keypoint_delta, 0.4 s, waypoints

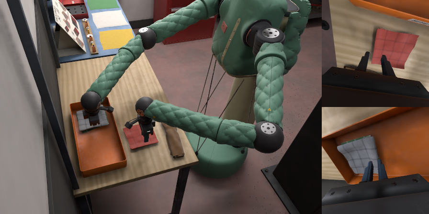R -281 1087 933, -9 96 26, 29 28 -92, 14. L -22 1079 842, 0 100 1, -31 -1 95, 34. Base. Camera 2011, 4 72 70, 100 -5 0

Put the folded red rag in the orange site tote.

R500493502502503496502502495 L500500500 B500500500
